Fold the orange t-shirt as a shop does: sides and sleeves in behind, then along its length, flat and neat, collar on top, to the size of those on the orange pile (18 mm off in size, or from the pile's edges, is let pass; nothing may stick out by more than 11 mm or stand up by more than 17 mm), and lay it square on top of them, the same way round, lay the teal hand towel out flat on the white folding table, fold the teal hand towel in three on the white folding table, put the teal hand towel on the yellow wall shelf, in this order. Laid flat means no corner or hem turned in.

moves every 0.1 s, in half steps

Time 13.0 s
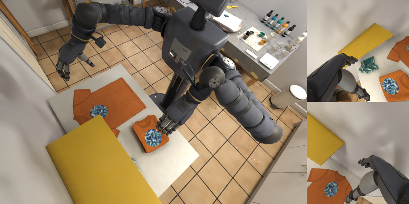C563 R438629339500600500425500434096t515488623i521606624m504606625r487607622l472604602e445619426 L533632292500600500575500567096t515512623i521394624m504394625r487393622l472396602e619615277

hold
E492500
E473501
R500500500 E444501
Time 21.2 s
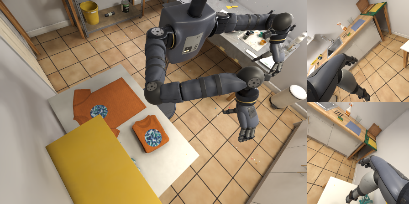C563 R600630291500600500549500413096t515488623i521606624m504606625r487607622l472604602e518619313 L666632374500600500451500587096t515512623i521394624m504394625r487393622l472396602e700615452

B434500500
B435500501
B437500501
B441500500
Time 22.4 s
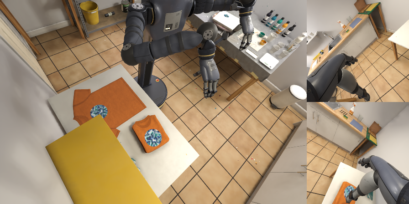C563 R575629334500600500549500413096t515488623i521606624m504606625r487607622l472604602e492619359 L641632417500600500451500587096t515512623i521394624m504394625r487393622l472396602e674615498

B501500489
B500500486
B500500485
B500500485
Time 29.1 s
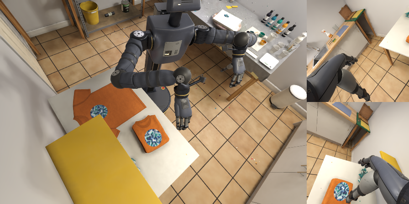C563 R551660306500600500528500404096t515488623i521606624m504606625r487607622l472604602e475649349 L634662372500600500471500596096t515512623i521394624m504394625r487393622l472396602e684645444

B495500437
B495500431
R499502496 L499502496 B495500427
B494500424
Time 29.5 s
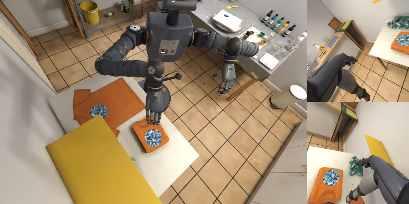C563 R523659310500600500511500401096t515488623i521606624m504606625r487607622l472604602e453649368 L616662360500600500489500599096t515512623i521394624m504394625r487393622l472396602e677645418

B494500421
B494501418
B494501417
R500500500 B494501418
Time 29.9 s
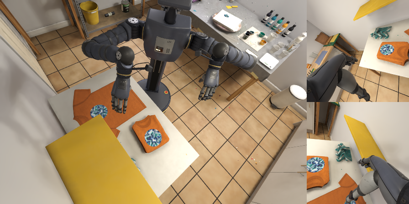C563 R482659324500600500484500401096t515488623i521606624m504606625r487607622l472604602e433649396 L585662347500600500516500599096t515512623i521394624m504394625r487393622l472396602e662645390

B494501420
R500500502 B494501422
B494501424
B495500428
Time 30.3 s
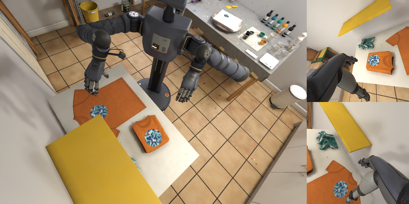C563 R451659346500600500461500408096t515488623i521606624m504606625r487607622l472604602e420649428 L557662344500600500539500592096t515512623i521394624m504394625r487393622l472396602e641645366

B495500433
B495500438
B496500443
R503498501 B497500450
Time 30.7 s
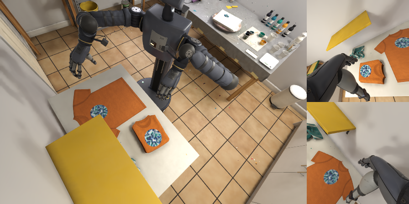C563 R430659368500600500444500417096t515488623i521606624m504606625r487607622l472604602e415649454 L533662346500600500556500583096t515512623i521394624m504394625r487393622l472396602e620645352

B497500458
L502500499 B497500466
R503500498 B498500474
B499500483
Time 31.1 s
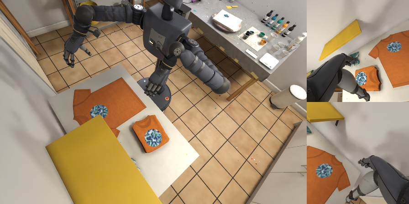C563 R420659383500600500435500424096t515488623i521606624m504606625r487607622l472604602e415649469 L521662349500600500565500576096t515512623i521394624m504394625r487393622l472396602e608645345

R502500496 L504500499 B499500492
hold
hold
hold
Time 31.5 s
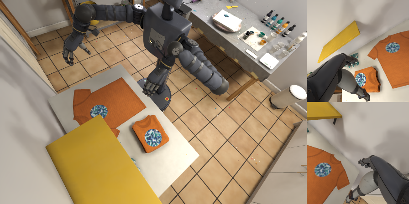C563 R419659384500600500434500425096t515488623i521606624m504606625r487607622l472604602e415649471 L519662349500600500566500575096t515512623i521394624m504394625r487393622l472396602e607645345

hold
hold
R500500500
R503502497499498498500
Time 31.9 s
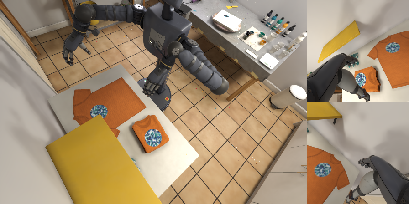C563 R419659384500600500434500425096t515488623i521606624m504606625r487607622l472604602e415649471 L519662349500600500566500575096t515512623i521394624m504394625r487393622l472396602e607645345

R506504495499496496500
R509508492498494491500e500500500
R512510487497492487500e498498507
R515512484495492485500e498500507
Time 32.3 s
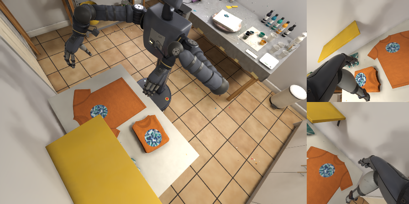C563 R421661382505600499437502423096t515488623i521606624m504606625r487607622l472604602e415649471 L520662349500600500566500575096t515512623i521394624m504394625r487393622l472396602e607645345

R521514482493490482500e498502504
R526514478492488478500e498506504
R526512475489488472500e498502504
R529510472487488469500e498504504
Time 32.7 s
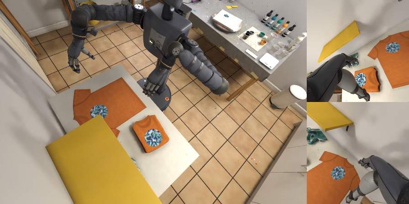C563 R427664378520598495444507417096t515488623i521606624m504606625r487607622l472604602e415650472 L520662349500600500566500575096t515512623i521394624m504394625r487393622l472396602e607645345

R530506471484490466500e496504511
R532502470483492462500e496504511
R532494470480494459500e496506511
R536490469479494455500e498510504
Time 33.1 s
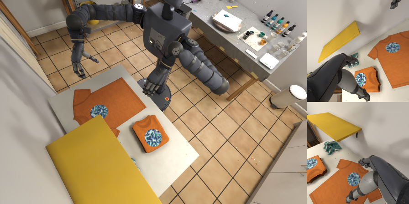C563 R435664370549586484454510412096t515488623i521606624m504606625r487607622l472604602e414651474 L519662349500600500566500575096t515512623i521394624m504394625r487393622l472396602e607645345

R542484469481496450500e498512501
R547478472483496446500e500512500
R550472475483498443500e498512501
R542468475485502439500e500520500
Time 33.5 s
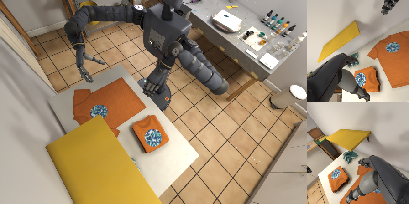C563 R445660364575562477461514409096t515488623i521606624m504606625r487607622l472604602e414653474 L520662349500600500566500575096t515512623i521394624m504394625r487393622l472396602e607645345

R532460473486506435500e499516498 Le500500500
R516462473489510433500e500520497 Le499508498
R499456469490516430500e499518498
R481462466492520430500e500518500
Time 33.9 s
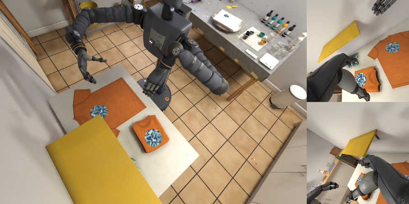C563 R451647356593510466464525410096t515488623i521606624m504606625r487607622l472604602e414657473 L520662349500600500566500575096t515512623i521394624m504394625r487393622l472396602e607646345

R464470465497524429500e500516497
R446480465500530426500e500518497
R429496464504534425500e500518497
R416514464508536427500e502520499
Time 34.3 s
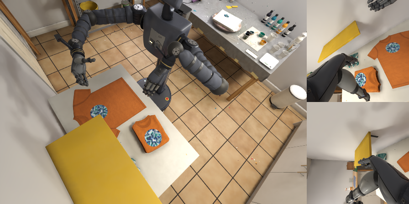C563 R439641347576462447464544418096t515488623i521606624m504606625r487607622l472604602e414661473 L520662349500600500566500575096t515512623i521394624m504394625r487393622l472396602e606646345

R406536468514538427500e502520499
R400558473519540428500e502518499
R399582478525542428500
R405604487529544430500
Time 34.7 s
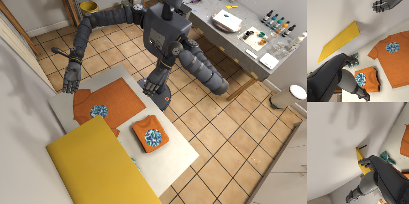C563 R416653340528442424473572435096t515488623i521606624m504606625r487607622l472604602e415665472 L519662349500600500566500575096t515512623i521394624m504394625r487393622l472396602e606646345

R412624499533542432500e503522500
R425640512537540433500e503520500
R442652524543540434500e503516500
R455648536544540435500e502510499
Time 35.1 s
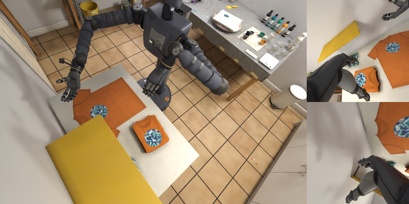C563 R397683342476465410500593463096t515488623i521606624m504606625r487607622l472604602e416669472 L519662349500600500566500575096t515512623i521394624m504394625r487393622l472396602e607645345

R463626545542542429500e502504499
R463590555534550420500e499494496
R463558561524562411500e498488501
R464542563514570409500
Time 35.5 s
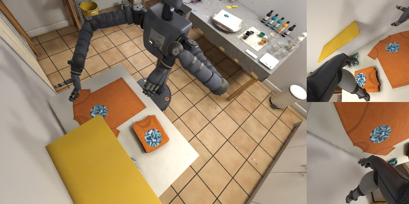C563 R388706352441507419539590479096t515488623i521606624m504606625r487607622l472604602e415669472 L519662349500600500566500575096t515512623i521394624m504394625r487393622l472396602e606646345

R469534559503570415500
R473534555497566423500
R477530549495564430500e500524513
R482526547496562435500e502526511
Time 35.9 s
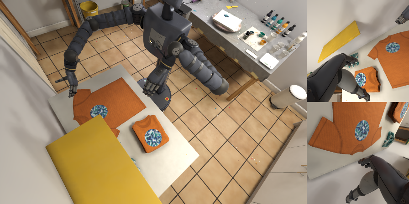C563 R381716368428556459569550447096t515488623i521606624m504606625r487607622l472604602e415672475 L519662349500600500566500575096t515512623i521394624m504394625r487393622l472396602e607646345

R490526546499558438500e502524511
R494522542499554440500
R497518539498550446500
R499514535499546450500
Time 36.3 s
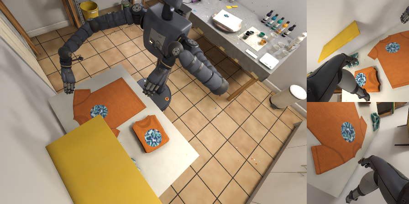C563 R380722378449584484556519420096t515488623i521606624m504606625r487607622l472604602e415676478 L520662349500600500566500575096t515512623i521394624m504394625r487393622l472396602e607646345

R502512530502542453500e504514510
R504510526502538456500e504516507
R504506523501534462500e502514509
R503504521501530467500e501512510
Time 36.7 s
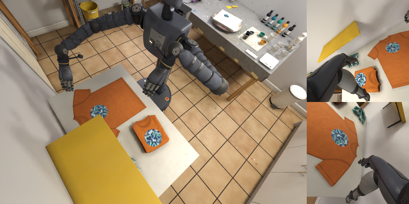C563 R382725385476597496534505406096t515488623i521606624m504606625r487607622l472604602e416679479 L519662349500600500566500575096t515512623i521394624m504394625r487393622l472396602e607646345

R503502519502524472500e501508507
R503504516502520475500e501506504
R502502511501518480500e501506504
R502500509501514486500
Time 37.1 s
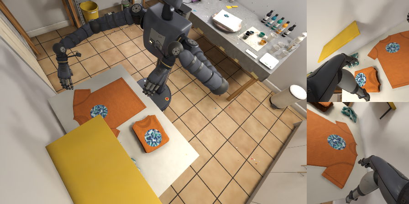C563 R383725388493600499520501402096t515488623i521606624m504606625r487607622l472604602e416681481 L519662349500600500566500575096t515512623i521394624m504394625r487393622l472396602e606646345

R502500506501508489500
R503500503500504494500
hold
hold
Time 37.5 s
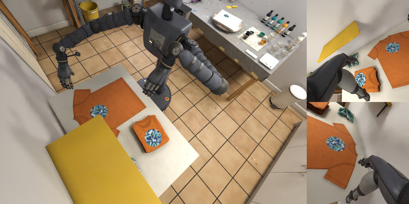C563 R384725389500600500514500401096t515488623i521606624m504606625r487607622l472604602e416681481 L519662349500600500566500575096t515512623i521394624m504394625r487393622l472396602e606646345

R500502500t500505501i500496501m500495500r500495500l500497502 L495506507500504500500t500495501i500504501m500505500r500505500l500503502
Rt500512501i500488501m500488500r500488500l500491505 L489514515500508500500t500489501i500512501m500512500r500512500l500509505
R500506500t500512501i500486501m500488500r500488500 L480526525500516500500t500488501i500514501m500512500r500512500
R500510500t500512500i500489500m500488500r500488500l501491504 L470538536500524500500t500487500i500511500m500512500r500512500l501509504
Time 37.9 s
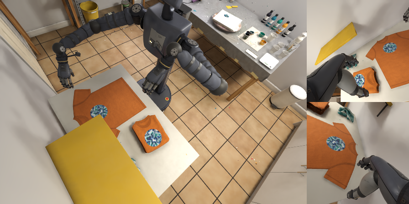C563 R384726389500600500514500401081t515499624i521594626m504596625r488596622l472597606e416681481 L517665352500600500571500571081t515502624i521406626m504404625r488404622l472403606e605647344

R498512501t500512500i500489500m500488500r500488500l501490503 L461548547500532500500t500488500i500511500m500512500r500512500l501510503
R498512501t500512500i500489500m500488500r500488500l500489502 L457554551500534500500t500488500i500511500m500512500r500512500l500510502e474512491
R500512500t500512500i500489500m500488500r500488500l500488501 L456556554500536500500t500488500i500511500m500512500r500512500l500512501
R500512500t500511500i500488500m500488500r500488500l500489500 L456556554501536502500t500489500i500512500m500512500r500512500l500512500
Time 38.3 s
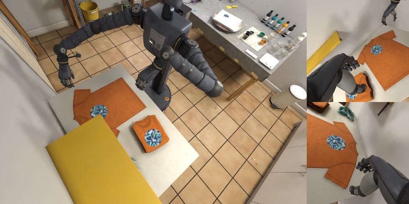C563 R384729389500600500514500401052t515513624i521580626m504581625r488581622l472583609e416683481 L508676363501600500586500551052t515487625i521420626m504419625r488419622l472417609e600650342

R499514498t500510500i500493500m500489500r500490500l500490500 L456556554501536502500t500491500i500507500m500511500r500510500l500511500
R499514498t500503500i500494500m500495500r500495500l500496500 L458556555500536500500t500498500i500506500m500505500r500505500l500504500
R499514498t500503500m500497500r500497500l500497500 L458556555500534500500t500498500m500503500r500503500l500503500
R500514500i500497500 L459556554501534502500t500500499m500501500
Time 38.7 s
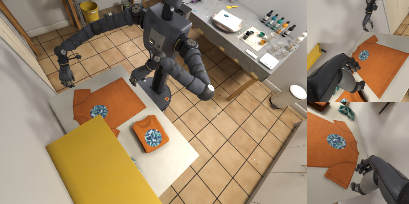C563 R383732389500600500514500401035t515521625i521571626m504571625r488571622l472574609e417684480 L499688375501600500597499526036t515480625i521429626m504429625r488429622l472426609e590656340

R500514500t501512498i500493499m500496499 L459556554501536502500t500492499i500505499m500503500
R500512500t500503499i500498499m500499499 L459554551500536500500t500497500i500501500m500501500e454524495
R499512498t500499500i500502500m500501500 L459554551500536500500t500494499i500503499m500502499
R499514498 L459554554500536503500t500501501i500498500m500499500
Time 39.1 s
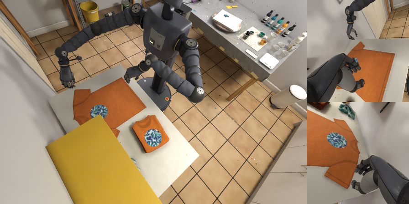C563 R383735389500600500514500401028t515526624i521568625m504569625r488570622l472573609e418685480 L490700387501600500600499499028t515475624i521432625m504431625r488430622l472428609e579662339

R499514498 L459554557501534502500
R497512497 L459552559500534500500
R497512497 L457550561500536500500t500501500
R499514496 L456548562501536502500
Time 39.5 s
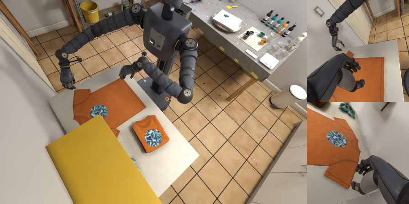C563 R383737388500600500514500401031t515524624i521570625m504570625r488570622l472573609e418686478 L482711398501600500597499475031t515476625i521430625m504430625r488430622l472428609e565670341

R499514496 L457548564501534502500
R499512496 L460550561498534501500
R499512496 L462552557498536501500e440524523
R499514496 L465554554501536502500e444522524
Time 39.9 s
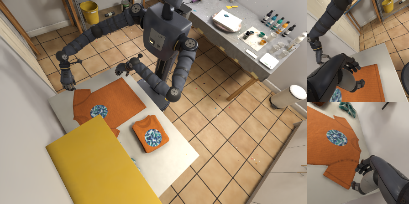C563 R382741387500600500514500401031t515524624i521570625m504570625r488570622l472573609e419687476 L472723413500600499585499447031t515476625i521430625m504430625r488430622l472428609e551676346

R499518496 L468558546501534502500
R497520497 L473562536500534500500
R499524498 L480568528500530500500
R500530500 L486574520500522500500
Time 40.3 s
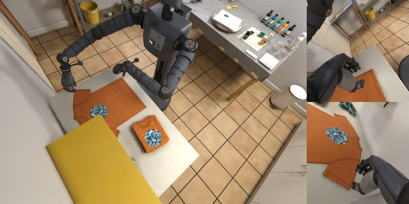C563 R382745387500600500514500401031t515524624i521570625m504570625r488570622l472573609e420689474 L466737422500600500569499428031t515476625i521430625m504430625r488430622l472428609e541682352

R502538499 L489576515501514502500
R502540499 L492572509501508502500
R500532500 L495554504500504500500
R500518500 L498534501498502501500
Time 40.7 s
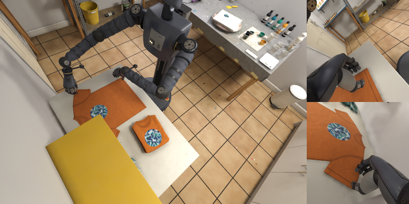C563 R382753387500600500514500401031t515524624i521570625m504570625r488570622l472573609e422692472 L464752424500600500563500423031t515476625i521430625m504430625r488430622l472428609e539691357

R501508502 L500514500
hold
L502500499500500500500
hold
L500500500
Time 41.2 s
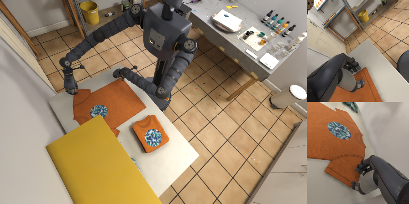C563 R382754387500600500514500401031t515524624i521570625m504570625r488570622l472573609e423692472 L464754424500600500563500422031t515476625i521430625m504430625r488430622l472428609e540692357

R500500500 L498500501
R498502501 L498502504
R498506504 L497506505
R497510505 L495510507
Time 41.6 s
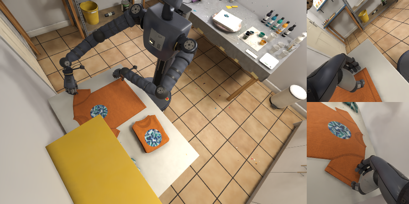C563 R382755387500600500514500401031t515524624i521570625m504570625r488570622l472573609e423692472 L463755425500600500563500422031t515476625i521430625m504430625r488430622l472428609e539692358

R497514505 L497514505
R500514503 L498514504
R500514500 L498514501
R500512500 L500512500
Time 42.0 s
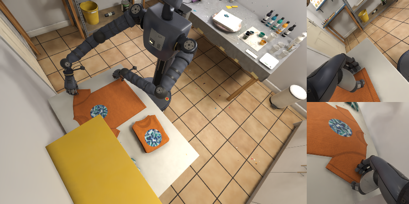C563 R381758388500600500514500401031t515524624i521570625m504570625r488570622l472573609e424693471 L463758426500600500563500422031t515476625i521430625m504430625r488430622l472428609e538694359

R500508500 L502510499
R500506500 L500506500
hold
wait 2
R500502500 L500502500
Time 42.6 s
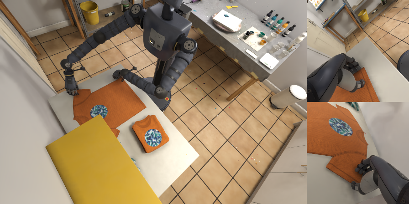C563 R381759388500600500514500401031t515524624i521570625m504570625r488570622l472573609e424694470 L463759425500600500563500422031t515476625i521430625m504430625r488430622l472428609e538695359

R500506500 L500506500
Le497496500
hold
hold
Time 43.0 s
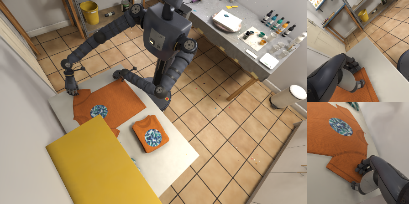C563 R381760388500600500514500401031t515524624i521570625m504570625r488570622l472573609e424694470 L463760426500600499563500422031t515477624i521430625m504430625r488430622l472428609e538694359

R500504500499500498500t500503500i500496500m500496500r500496500l500496500 L500504500503500500500t500495500i500504500m500504500r500504500l500504500
R500504503496500498500t500504500i500495500r500495500 Lm500505500r500505500l500505500
R500504503494500500500t500504500i500495500m500496500r500495500l500495500 L500504497501500502500t500494500i500504500m500505500r500505500l500505500
R500504503494500500500t500504500i500495500m500496500r500495500l500495500 L500506500501500502500t501494500i500504500m500505500r500505500l500506500
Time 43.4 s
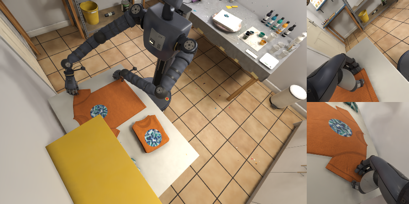C563 R381760388500600497514497401024t515527624i521566625m504566625r488566622l472569609e424695471 L463759425499600500563501422024t515474625i521434625m504435625r488434622l472432609e538694359

Ri500495500m500496500r500495500l500495500 L500506500t500494500i500504500m500505500r500505500l500506500
Rt500503500i500495500m500496500r500495500l500494500 Lt501494500i500505500m500505500r500505500l500506500
Rt500504500i500494500m500496500r500495500l500494500 Lt501493500i500505500m500505500r500505500l500506500
Ri500494500m500496500r500495500l500494500 Lt501493499i500505500m500505500r500505500l500506500
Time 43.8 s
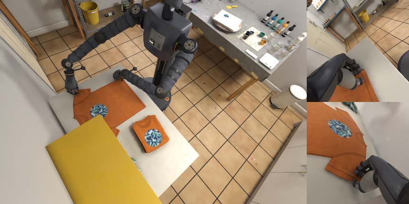C563 R381760388500600495514495401015t515531624i521560626m504561625r488559622l472561610e424695472 L463759425499600501563501422014t514469625i521440625m504441626r488441622l472440610e539694359

Rt500504500i500494499m500496500r500494500l500494500 L500506500t501492499i500505500m500505500r500505500l500506500
Rt500504500i500493499m500496500r500494500l500494500 Lt501493499i500505500m500506500r500505500l501506500
Rt500504500m500496500r500494500l501494500 Lt500494500i500505500m500506500r500505500l501506500
Rt500504500i500495500m500496500r500494500l501494500 Lt500494500i500506500m500506500r500506500l500505500
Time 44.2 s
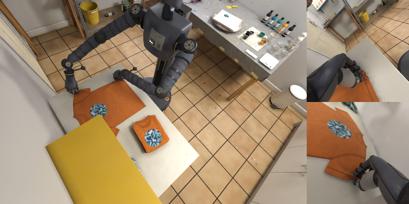C563 R381760388500600495514495401006t515534624i521554625m504557625r488553622l472554610e424695472 L463759425499600501563501422003t515464625i521445626m504447626r488446622l472447610e539694359

Rt500505500i500495499m500495500r500495500 Lt500497499i500506499m500506499r500506500
Rt500505500i500494499m500495500 Lt500498499i500507498
R498506501t500507500m500495500 Lt502481494i499509497m500506497
Rt500502500m500495500 Lt504466486i498515493m501509495
